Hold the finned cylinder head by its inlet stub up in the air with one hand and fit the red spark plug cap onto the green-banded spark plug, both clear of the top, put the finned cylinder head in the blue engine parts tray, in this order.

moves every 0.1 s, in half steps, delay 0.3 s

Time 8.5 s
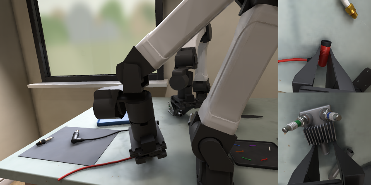C513 R544565408499600504598500522034 L503564345506597524599490513019

hold
hold
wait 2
R501478502497518499500 L498476501496516512500
R499454503492536496500 L498452501494532524500
R495432504487552494500 L497432503492546535500
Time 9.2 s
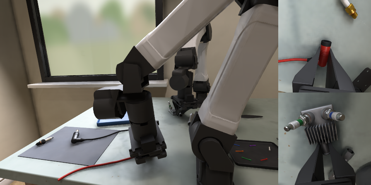C513 R544565408499600504598500522016 L503564345506597524599490513019

R488422509485558495500 L498430507490552540500
R482422513483562494500 L500436511488558543500
R477428517485566493500 L501442515487564545500
R472434521484570491500 L501448519483568547500
R469440525485572489500 L499452526482572549500
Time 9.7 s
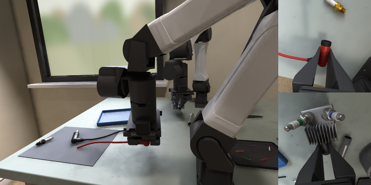C513 R543555409503600497600497493016 L503554346493598519599510487019

R462444529482574487500 L497458533479576551500
R456446531482576486500 L494460541477578553500
R453448533481580484500 L494460552475580554500
R448452532480580482500 L493460560476580556500
R448458532481580479500 L495462566474578557500
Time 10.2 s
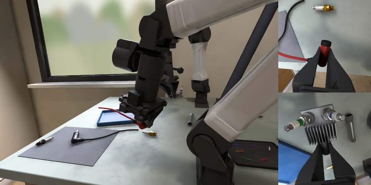C513 R536544414505598482583486446016 L503544351469593517571535439019

R446462533481580477500 L497464572472576557500
R446462533480582475500 L500464575469574559500
R445462531480582475500 L502460578467570559500
R442464528480582475500 L504458580468566561500
R441466524478580474500 L505454581469562561500
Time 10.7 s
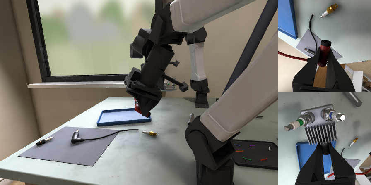C513 R524535421503594467537468413016 L503537364444579524511536407019

R438470521476580475500 L506452583471558560500
R437474519475580473500 L506448590472556562500
R435478516475580473500 L508446595474552561500
R436480511473580474500 L509446599476546560500
R434484508474578476500 L511446598479540557500
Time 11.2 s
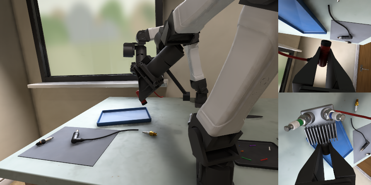C513 R512530427494589454477454414016 L503529380428558538457505410019

R436488505474576476500 L511444598481538556500
R439494502471574475500 L511444596483534556500
R442494498471572475500 L509444597484532555500
R442492494472570476500 L507446593486528552500
R443490490473566478500 L503448587487526552500
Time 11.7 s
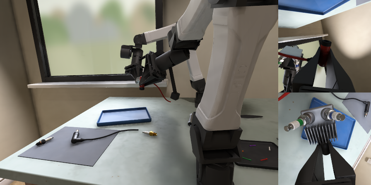C513 R499528430482583448432451445016 L505520397423536552437470428019

R448486486472562483500 L500454579489524551500
R452482486474556486500 L501458570492522546500
R467480487480538493500 L505470552495516532500
R482480487
hold
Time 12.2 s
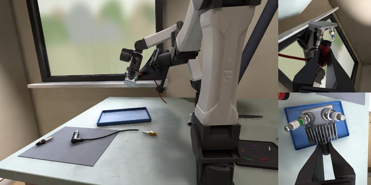C513 R487530430470579447408461494016 L506510415425513565442438446019

hold
R499482492496500506500
hold
hold
L495484515511504496500
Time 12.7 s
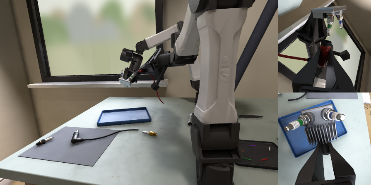C513 R483529429465578448407466513016 L506507421429505570448429452019

L490474525519506493500
L485476529518506491500
L477484524
L477490517506502498500
L482494513
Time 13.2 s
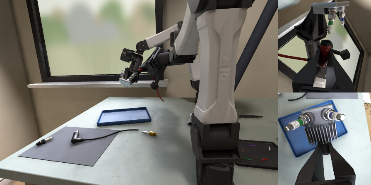C513 R483530429465578448407467513016 L505505424430503572446433449019

L489496511
hold
hold
hold
hold
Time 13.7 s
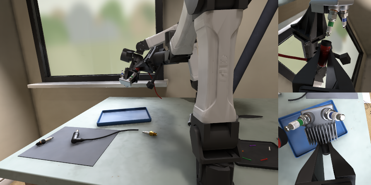C513 R483530429465578448407467513016 L502504426431502573444435449019

hold
hold
L502498493501498497500
L503504486
L498504484
L498502488504500499500
L500498496
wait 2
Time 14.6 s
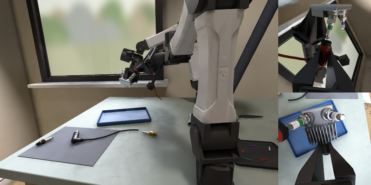C513 R483530429465578448407467513016 L502506425431503572444435449019

L499492498
hold
L497496497
L497500497
L492504495
L489504493
L486508490
L483514489
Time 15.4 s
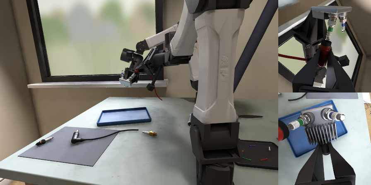C513 R483530429465578448407467513016 L501507424431503572443436449019

L483516489
hold
hold
hold
hold
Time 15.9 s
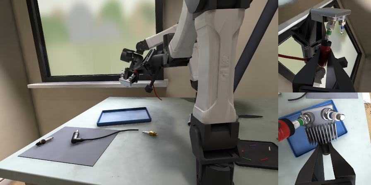C513 R483530429465578448407467513016 L500508424432502573443437448019

R510450469472498506500 L492512490511480507500
R525420446453496505500 L490524485518464514500
R542400431440488505500 L491566493508462516500
R560388422438478506500 L498618507485476510500
R569386416450464510500 L503666514448508492500
R571376411460452517500 L505700509418538475500
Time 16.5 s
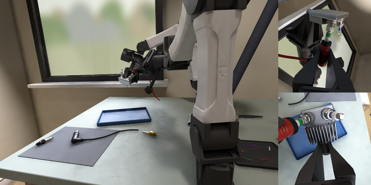C513 R483528428463574444407467518016 L499507422426494567450439439019

R574362402462442523500 L507708495403552464500
R577346392459436526500 L505706479404552459500
R582334384452436527500 L503696467407546456500
R591332378451436523500 L495692457407540458500
R594330370447438518500 L468666450417524467500
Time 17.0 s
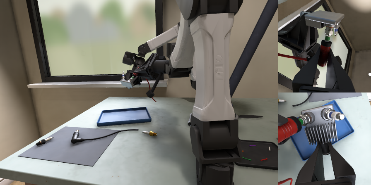C513 R486531427468575442405474519016 L500512423427496568449436442019

R599326365438442511500 L444640446435502475500
R596322370423454505500 L446644452461470493500
R598326380409466502500 L463660458481446507500
R600330385406468501500 L476668464486444514500
R607332392409466502500 L489678476474456512500
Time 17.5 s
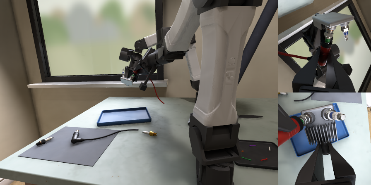C513 R485526426469577444406466505016 L499508424447513584432434467019

R603326399416460510500 L496688491460468508500
R599322401422456519500 L500706504447478501500
R595324396431446526500 L503732497422504485500
R593322388440436529500 L504754483396532467500
R593318384444430532500 L510754470381550455500
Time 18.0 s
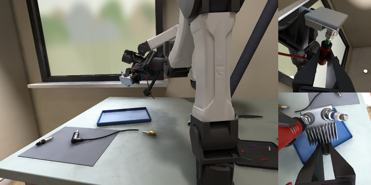C513 R486527424466571438406472520016 L498508422426489566452440436019

R591312378442428534500 L504744454379552451500
R589310373444428532500 L472704436389538454500
R587312373442430526500 L438664427407518462500
R581308380427446521500 L433654431442478481500
R582312388411464512500 L448660441473444502500
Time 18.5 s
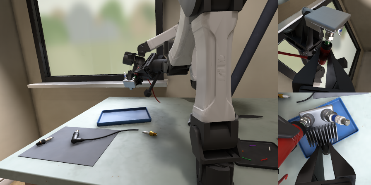C513 R489531426472577443404475514016 L501512426437500578440436452019

R586326395406470505500 L461676446478434510500
R592330403410468506500 L474688460469444509500
R591324408418464514500 L485694478458460507500
R583322415425462522500 L492700490449468502500
R564346425442462526500 L493690494439490491500
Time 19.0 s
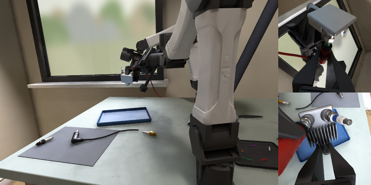C513 R486526424468572439406469514016 L497507424434494575443438445019

R541376438463464527500 L495674491430510479500
R518398452477468530500 L497640486431520477500
R498422467490472530500 L497600482444520476500
R477444483497482527500 L492548479461514482500
R460466500505492524500 L489506476477508489500
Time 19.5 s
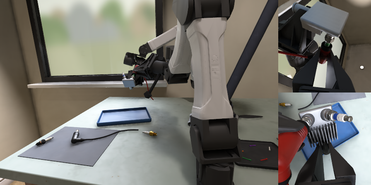C513 R489531426469574440405478521016 L499510425425485564454441433019

R462474506503498520500 L490502480483502494500
R468480506501500515500 L496508482
L497512486
hold
hold
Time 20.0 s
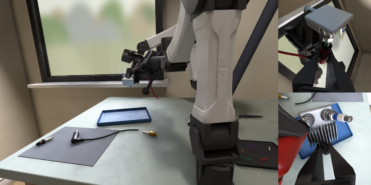C513 R486530427468577444406469512016 L498507424433496575442440445019

hold
R484478502495502510500 L502504495497498499510
R492478495490498508500 L506500498499498498500
R495478493 L505502496495492493500
L504506494489486487500
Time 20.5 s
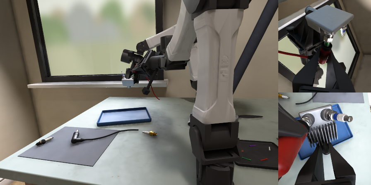C513 R486530426469577444405469511016 L498508424434498575441440446019

L504508492483482483500
R495480498 L501508491481482484500
L499506492487486488500
hold
hold
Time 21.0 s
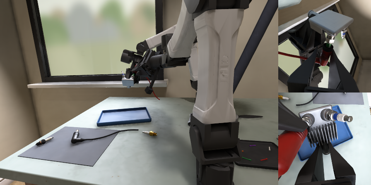C513 R486530426469576443406469510016 L499509424429506571441440446029

hold
L501498504500500500471
L501496504
hold
hold
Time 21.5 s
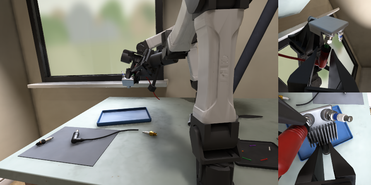C513 R486530426469576443406469510016 L498510422426514566441440446029

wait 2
R504456477485488510500 L505538496484512491500
R514432458478478515500 L508574488468522482500
R525408446469470520500 L508608476452528475500
R534384432459466522500 L500640461441524473500
R544364417451460523500 L489672442427516472500
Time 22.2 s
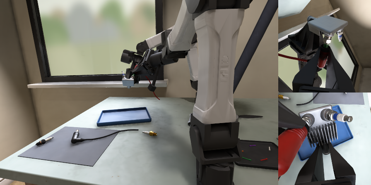C513 R487530425470576442405469509016 L498510422427515567439440448019

R560342405442456522500 L480702420414510470500
R576320395432450519500 L463720396406500471500
R591306389424448514500 L450736378399488476500
R592300393416454510500 L450736380407470492500
R592302397412460505500 L453732387416456508500
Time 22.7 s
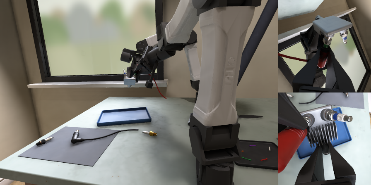C513 R488528424470575441407464502016 L500510422442524578426444462019

R592302399408464505500 L461730401422450521500
R597300399407464503500 L470724415426454524500
R598294401408464507500 L478712431428458525500
R594282403411464512500 L485694448435462527500
R592276403412462520500 L488690464434466525500
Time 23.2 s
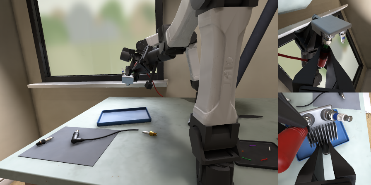C513 R486526424468572439407465508016 L498511422432517572435441452018

R591280406416458527500 L495702474429476516500
R586288406423450535500 L499738464408504488500
R583290403430440541500 L504766443388530459500
R583284396430434546500 L505772428380544443500
R579276391429432550500 L502766409381542438500
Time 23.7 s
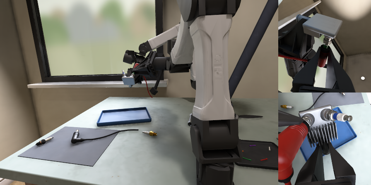C513 R489527424468571438405476520016 L499512422414498552460438432018

R578272389428432548500 L497754390381534440500
R585280385429432544500 L491758375380528443500
R589288383428434536500 L479752365384518447500
R587296384428440529500 L465738361391506455500
R576316396431454522500 L464710381411488474500
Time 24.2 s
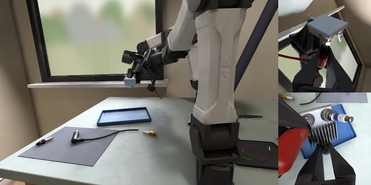C513 R489529425472575441405470507016 L500513424434520573433441455018

R563338412435468516500 L467682408431474494500
R552364427442478511500 L473652429448468505500
R542390441450484508500 L481618449460468508500
R534410453459490505500 L487588466471470509500
R524428467468498506500 L492552478485474510500
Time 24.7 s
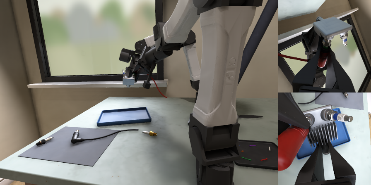C513 R486527424470575441407464502016 L498512422442525578426444463018

R513446484478504504500 L501520487497478510500
R504472500486508503500 L507504495504482509500
R501482502490504502500 L506506498505488507500
R501476497
L502498495
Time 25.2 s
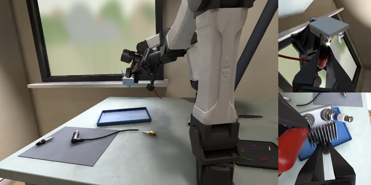C513 R486529425468575442406467509016 L498510422429515568438441448018

hold
R499470496489502506500
R500466494488500507500 L500506496497500499500
R506448481483490513500 L505542492484512491500
R515428467477478517500 L514586486465524481500
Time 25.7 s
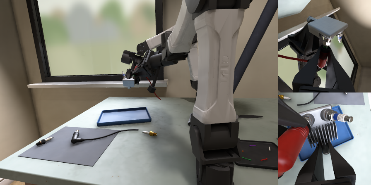C513 R487530426469575442406468510016 L498511422426513566441441446018

R523402453470470522500 L513624472450528474500
R527376441460468526500 L506658453436524473500
R535354429450464525500 L497694430420520470500
R547338416441460524500 L493732407406514467500
R562318404432454523500 L475750381396504469500
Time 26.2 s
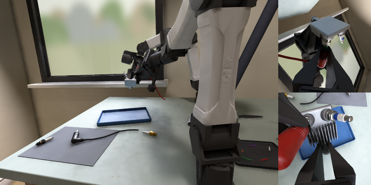C513 R489529425471575441406467504016 L500511422436519574431443455018

R574302395423452518500 L459762364389490473500
R577298398418458514500 L456754367395474493500
R579300402413464507500 L461752378402460511500
R582302405410468504500 L467746390408452524500
R588300405408468505500 L476736408414454526500
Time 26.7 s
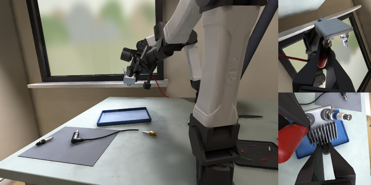C513 R487526424468573440408460500016 L500512422447525581423445466018

R589294407410466510500 L486718428421458523500
R586284410413466518500 L492696450429462522500
R582278411417464523500 L497694463431466522500
L502706471426476513500
R573286411427452538500 L506740459407504486500
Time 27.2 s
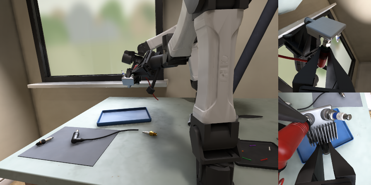C513 R487527424467570437406470515016 L498513421423508563446438443019

R571286409433444544500 L512772440390534458500
R568282404433438549500 L515788415378550443500
R568276397430434552500 L515788392376550438500
R569272393427436551500 L511778376375544440500
R572274390426436547500 L504772364372536443500
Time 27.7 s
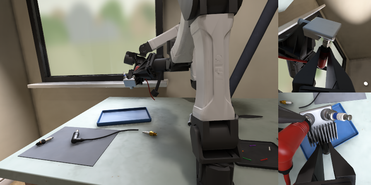C513 R490530425470574440405475517016 L500515422419506558450439438018

R574278385425438539500 L487762351375522451500
R576282384422442531500 L468748346382506459500
R578280389415452524500 L463738356395482482500
R582280399410462517500 L465730374407460503500
R583282403406468512500 L475720394416452516500
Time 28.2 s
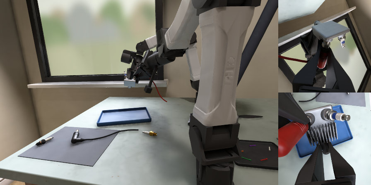C513 R488529425470575441407464502016 L500516422444525579426442466018

R588284405405470508500 L485708414423454523500
R589282407407468509500 L490696433431460526500
R585278408409466515500 L492686450438466528500
R581280410413466520500 L494688462439470525500
L499702470432478517500
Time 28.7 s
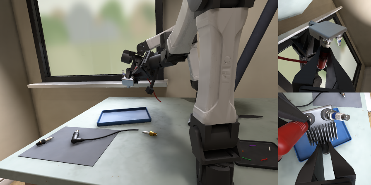C513 R487527424467572438406467511016 L498515420427514567441438449019

R577288409424452531500 L505738456408504488500
R570288407430444541500 L510770434384532458500
R569282399430438548500 L511776417372546443500
R567272394427436551500 L511772400372546437500
R570270390427434551500 L511764381374538436500
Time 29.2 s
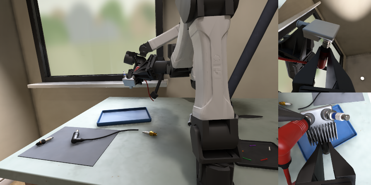C513 R489529425468572439405474520016 L499515421415498552460439432019

R573276387428434546500 L509764364376530438500
R576280384426436541500 L496756352379520441500
R577286386425440534500 L480740351389508450500
R568304397427452527500 L475710377409492468500
R560330409431464522500 L476682407432480485500
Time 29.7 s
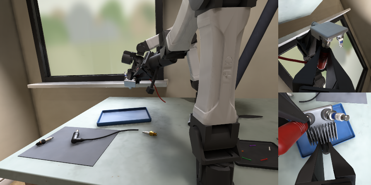C513 R488530425471575441406467504016 L500517422440525576428441462018

R549352420438472517500 L482652430449474496500
R540376431445478512500 L487620449464474501500
R531394441452484509500 L493590471475478503500
R523414453460490507500 L498558488489480504500
R516434462467496504500 L503524501502482506500
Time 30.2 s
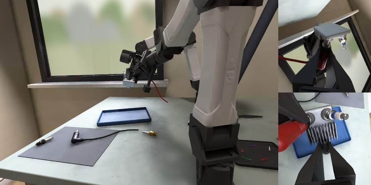C513 R486529425469575441407463501016 L498515421442526577426442465019

R512454474475502501500 L508490510517486506500
R507472485483506500500 L512458515528488507500
R503490497494508500500 L514442520536490506500
R504484499 L514460514525494503500
R503470497494502507500 L508480504513496501500
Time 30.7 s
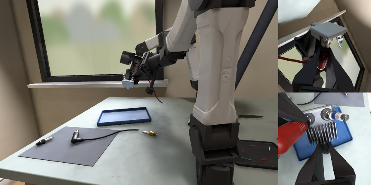C513 R486530425470574440406467507016 L498513420431518570436440452019

R502466495 L505484502511500500500
hold
R501474491492498507500
L503490503508500499500
L503490501
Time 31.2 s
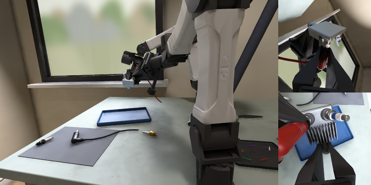C513 R487530426468574441406468511016 L498513421426514566441439447019

hold
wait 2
R511454477485488510500 L504526499488512490500
R520434463477478513500 L505562492468522482500
R530410450468470516500 L506594481453526477500
R537384435460466519500 L497624465441522475500
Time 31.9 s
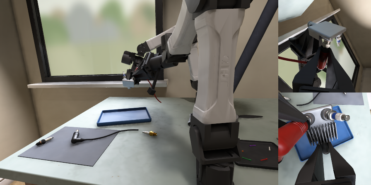C513 R487530426468574441406468510016 L498513421426514566441439447019

R550362422452462520500 L488652445432516472500
R564344410443456519500 L480682424421510472500
R581324397434450516500 L466700404413500473500
R593304388424448514500 L452712390409488479500
R594300392416452510500 L451712392421472494500
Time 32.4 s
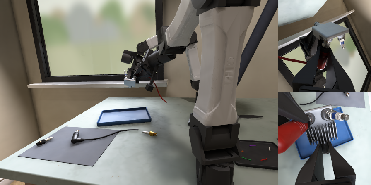C513 R489528425470574439406465504016 L500513421441526577427441464019

R594304396410458506500 L458714400430458507500
R594304396408462505500 L462712412436452518500
R597300395403464504500 L471706423440454523500
R600294396404462506500 L479694438443460524500
R601286400406460512500 L486682452446464522500
